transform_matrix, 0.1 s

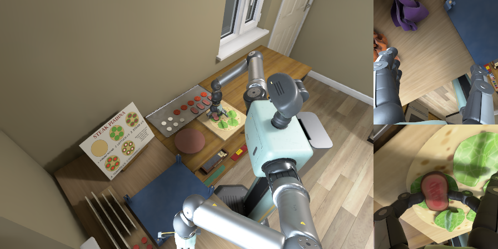R 199 -521 28, -8 -2 -100, -97 -24 8, 38, tips 0 -29 129, 23 96 135, 0 27 130, -23 90 139. L 450 367 296, 0 0 -100, 0 -100 0, 126, tips 0 76 145, 23 -74 147, 0 -74 147, -23 -74 147. Base. Camera 457 542 1216, -2 -64 -77, -100 3 1
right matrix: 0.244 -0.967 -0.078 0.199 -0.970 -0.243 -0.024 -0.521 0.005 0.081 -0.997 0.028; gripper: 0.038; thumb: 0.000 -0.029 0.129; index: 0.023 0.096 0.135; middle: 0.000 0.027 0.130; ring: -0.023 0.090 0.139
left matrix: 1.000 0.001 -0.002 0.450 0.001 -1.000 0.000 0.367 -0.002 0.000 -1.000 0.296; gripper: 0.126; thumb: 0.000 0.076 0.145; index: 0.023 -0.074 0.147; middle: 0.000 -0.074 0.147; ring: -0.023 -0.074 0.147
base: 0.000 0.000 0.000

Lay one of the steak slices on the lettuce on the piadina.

right gripper: 0.023; thumb: 0.000 -0.026 0.128; middle: 0.000 0.024 0.129
left matrix: 1.000 0.001 -0.001 0.450 0.001 -1.000 0.000 0.367 -0.001 0.000 -1.000 0.296
